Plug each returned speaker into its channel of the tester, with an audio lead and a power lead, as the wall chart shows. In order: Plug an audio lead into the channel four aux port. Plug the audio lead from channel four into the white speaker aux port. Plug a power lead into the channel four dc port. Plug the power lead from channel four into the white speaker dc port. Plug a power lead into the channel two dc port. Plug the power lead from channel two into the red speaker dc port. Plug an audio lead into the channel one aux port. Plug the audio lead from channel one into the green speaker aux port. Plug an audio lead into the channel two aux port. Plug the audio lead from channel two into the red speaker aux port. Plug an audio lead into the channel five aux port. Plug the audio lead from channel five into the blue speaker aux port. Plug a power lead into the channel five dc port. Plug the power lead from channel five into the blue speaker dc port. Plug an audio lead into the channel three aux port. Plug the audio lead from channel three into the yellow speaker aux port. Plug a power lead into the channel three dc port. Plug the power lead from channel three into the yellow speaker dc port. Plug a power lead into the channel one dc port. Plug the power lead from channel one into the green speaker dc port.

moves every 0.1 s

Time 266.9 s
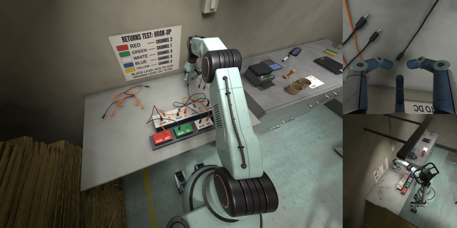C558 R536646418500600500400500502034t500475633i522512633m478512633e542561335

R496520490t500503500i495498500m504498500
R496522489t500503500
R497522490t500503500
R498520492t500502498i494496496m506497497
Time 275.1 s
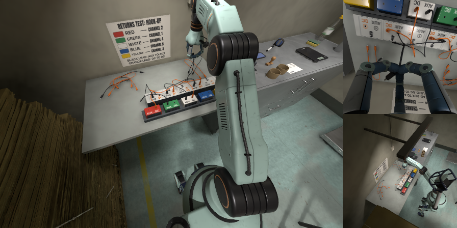C557 R534600413500600500400500502000t500490632i501501632m492504632e542547327

hold
hold
hold
hold
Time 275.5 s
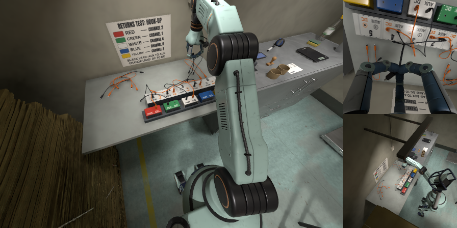C558 R534601412500600500400500502000t500490632i501501632m492504632e542547327

hold
R495500495500498498500
R490500490499495496500
R486499487499493494500
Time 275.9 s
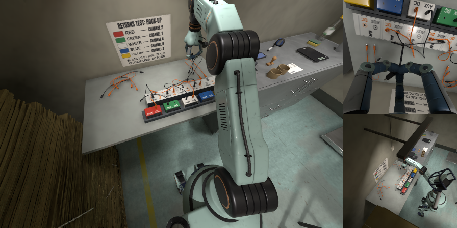C558 R532601410503600500400503499000t500490632i501501632m492504632e541545325

R485500486498490493500
R484500485498488491500
R482499483498486490500
R480500482498485489500
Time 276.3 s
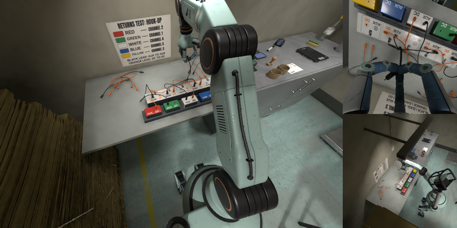C558 R525601404515599498403515482000t500490632i501501632m492504632e535540320

R481500482498486489500
R482500483498486490500
R482500483497485490500
R482500482497485490500
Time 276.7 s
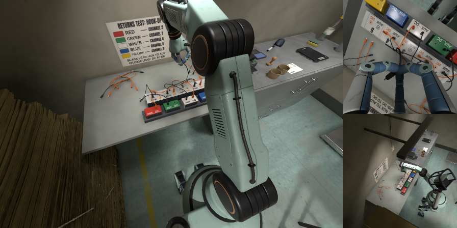C558 R518601396530595500413528461000t500490632i501501632m492504632e528537315

R482500482498485490500
R482500483498485490500
R483501484498485490500
R483500484498485490500
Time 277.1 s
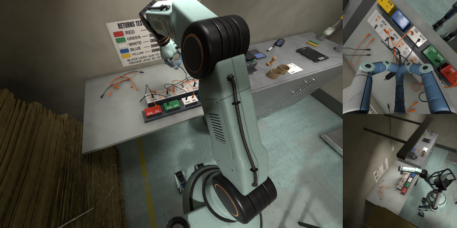C558 R512601390542590505427537443000t500490632i501501632m492504632e522533309

R484500484498485490500
R484501484498485490500
R484501484498485490500
R484501484498485490500
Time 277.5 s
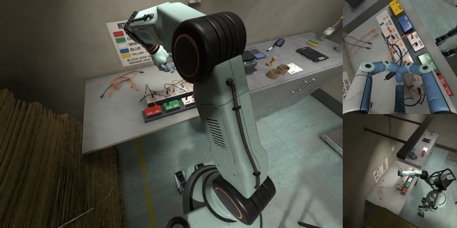C558 R504601383555583515451546426000t500489633i501501632m492504632e518531304

R484501484498485490500
R484501484498485490500
R485501484498485490500
R485501484498485490500
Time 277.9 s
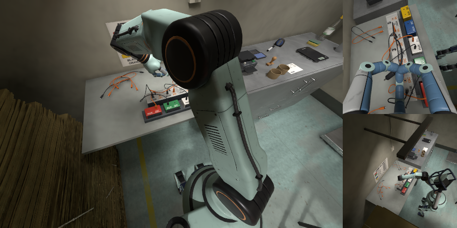C558 R498601376562574526476549416000t500489633i501501632m492504632e514529299

R485502484498485490500
R486502484498485490500
R486502485498485490500
R486502485498485490500t500516487
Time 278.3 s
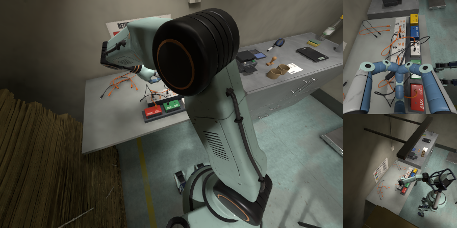C558 R491601370565566538503548412000t500489633i501501632m491504632e511527294

R486502485498485490500
R486502485499485490500
R486503485499485490500
R487503485499485490500
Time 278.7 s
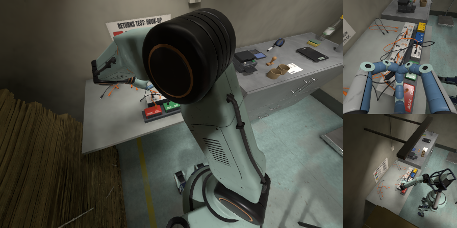C558 R485602364564557552530544415000t500489633i501501632m491504632e508526289

R487503485499486490500
R487504485499486490500
R487504486499485490500
R487504486499485489500
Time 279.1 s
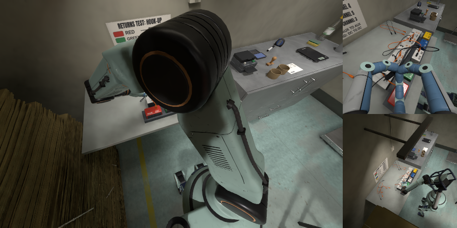C558 R480603358559548565554536424000t500489633i501501632m491504632e506525285

R488504486499485489500
R488506486499486490500
R488507486500486490500
R490510488499486488500
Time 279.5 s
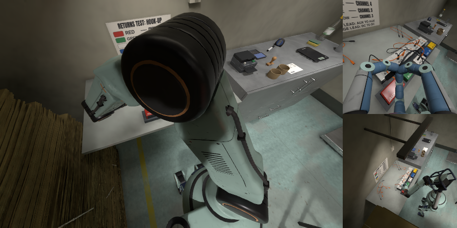C558 R474606353551540576574525438000t500489634i501501632m491504632e504525281

R491514489499486487500
R493517492499487487500
R494517493499488487500
R496518495499489487500
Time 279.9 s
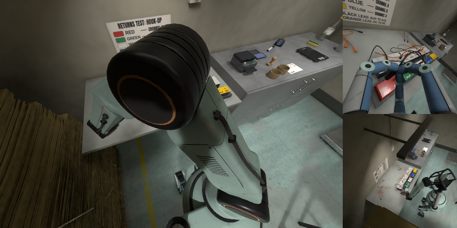C558 R470612349542532585588508454000t500489634i500501632m491504632e499528280

R497518496499489488500
R498517497498490489500
R499516498499492491500
R500518499499496495500
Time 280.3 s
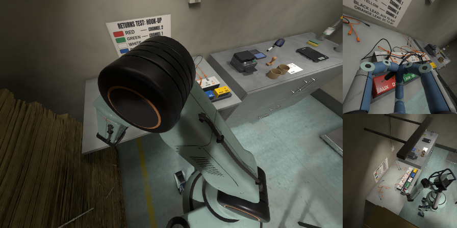C558 R469619348534527590594492467000t500489634i500501632m491503632e495531280

R500518500
R500511500500500500500
R500504500
hold
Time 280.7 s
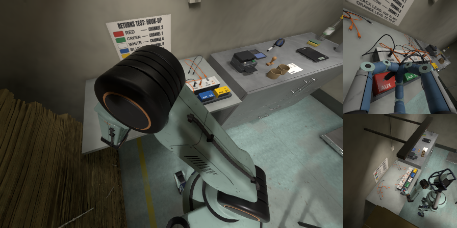C558 R469624348534527590594490468000t500489634i500501632m491503632e492534281

hold
hold
hold
hold
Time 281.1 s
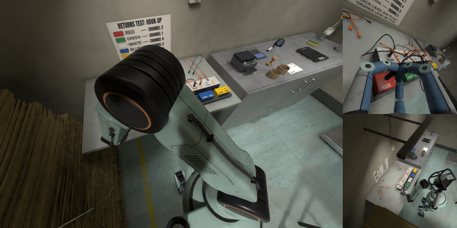C558 R469624348534527590594490468000t500489634i500501632m491503632e492534281

hold
R500500500499499497500
R499500500498498495500
R499500500497498494500
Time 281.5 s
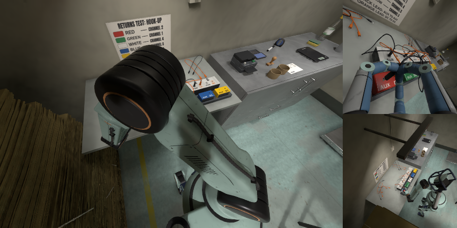C558 R469624348533527590594486469000t500489634i500501632m491503632e492534281

R499500500497498493500
R498500500497498493500
R498499500498498495500
R499499499499499497500
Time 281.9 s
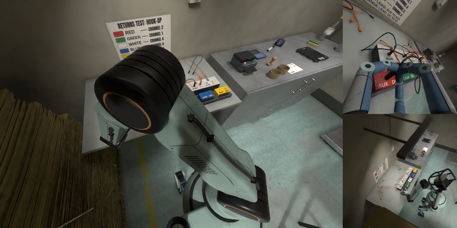C558 R468624348533528590593476473000t500489634i500501632m491503632e492534281

hold
hold
hold
hold
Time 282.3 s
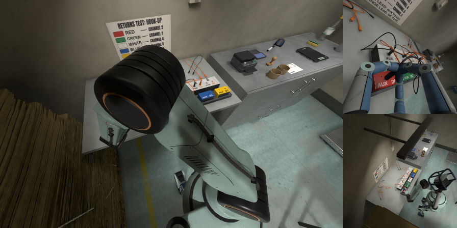C558 R468624348534528590593475473000t500489634i500501632m491503632e492534281

hold
hold
R498501505
R497503510
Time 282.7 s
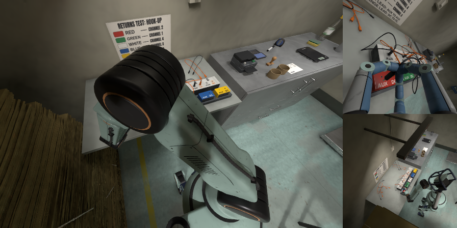C558 R468624348534528590593475473000t500489634i500501632m491504632e492534282

R499506510
R502509507
R505511505t500518485i480488479m521490482
R506511504t500517486i481489480m519490483
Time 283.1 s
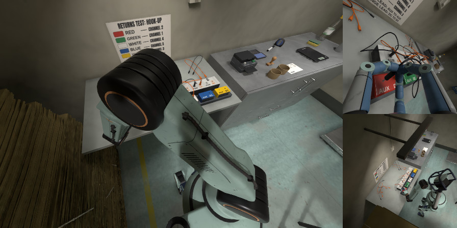C558 R469628352534528590593475473000t500489634i500501632m491504632e491537284

R506511504
R506511504
R505509503
R504508502
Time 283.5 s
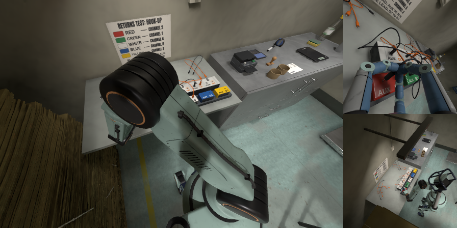C558 R471632353534528590593475473000t500489634i500501632m491504632e490539286

R504507502
R503505502
R500502499497501502500
R498500497495501505500t500518486i480488479m521490482
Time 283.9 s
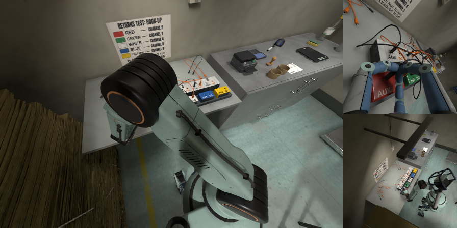C558 R472634354534529589593476473000t500489634i500501632m491504632e490539287

R498499495495501505500t500519484i478486475m523488479
R498499496494501505500t500521481i477485471m525487475
R497500496494501505500t500522480i476484469m526486473
R497500496494501505500
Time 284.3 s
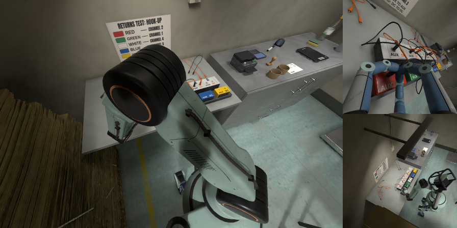C558 R471634352532539586594481473000t500489634i500502632m491504632e493535285

R498500495494501505500
R498500496494501505500
R498501497
R499501499
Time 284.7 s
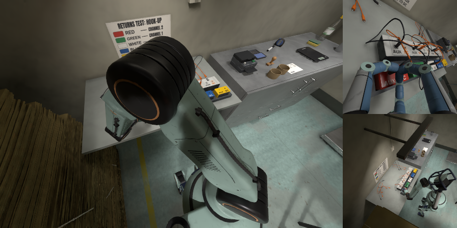C558 R470634350531547583595485473000t500489634i500502632m491504632e496532284

Rt500520483i478485473m524487477
Rt500522480i476484469m526486473
hold
R501501500
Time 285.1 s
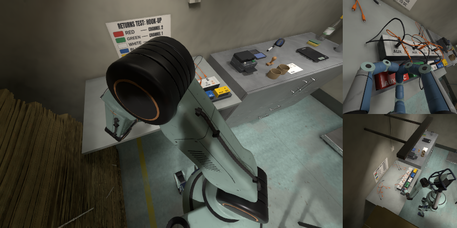C558 R470634350531547583595485473000t500489634i500502632m491504632e496532284

R502502500
R501503499
R500506499
R500507499
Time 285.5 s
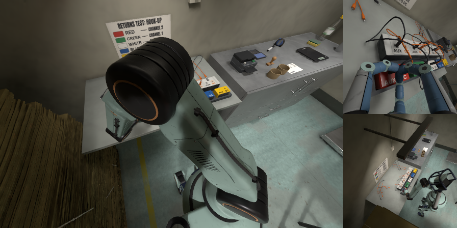C558 R471635350531547583595485473000t500489634i500502632m491504632e495533285

R500508500
R500509500
R500511500
R500509500
